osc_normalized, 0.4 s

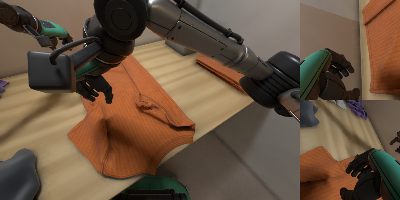R 387 136 137, 5 1 -100, 25 97 2, 32, tips 15 24 124, 21 70 125, 4 71 125, -13 71 122, -27 73 109. L 675 391 133, 30 42 -86, -87 48 -7, 33, tips 15 -23 124, 21 -71 125, 4 -71 126, -13 -72 122, -28 -74 109. Base. Head 0 34. Camera 213 0 347, 62 0 -78, 0 -100 0

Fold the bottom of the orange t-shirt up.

[-0.184, 0.403, -0.088, 0.005, -0.045, 0.345, 0.33, 0.000, 0.000, 0.000, 0.000, 0.000, 0.000, 0.000, 0.000, 0.000, 0.000, 0.000, 0.000, 0.000, 0.000, 0.000, 0.110, 0.182, -0.158, 0.070, -0.035, -0.020, 0.30, 0.000, 0.000, 0.000, 0.000, 0.000, 0.000, 0.000, 0.000, 0.000, 0.000, 0.000, 0.000, 0.000, 0.000, 0.000, 0.000, 0.000, 0.000, 0.000, 0.000]
